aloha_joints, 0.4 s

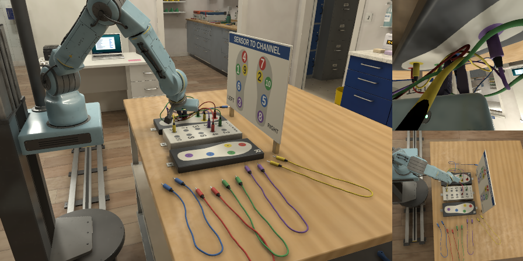R joints 56 45 37 119 14 25 -113, 500 -122 46, 27 46 -85, -86 50 0, 10. Torso joints 514. Base. Camera 205 -1211 480, 28 87 -41, 95 -31 0
[0.975, 0.793, 0.639, 2.081, 0.236, 0.435, -1.974, 0.14, 0.514, 0.000, 0.000, 0.000]

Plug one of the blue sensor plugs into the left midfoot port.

[0.971, 0.787, 0.635, 2.085, 0.236, 0.435, -1.970, 0.32, 0.515, 0.000, 0.000, 0.000]
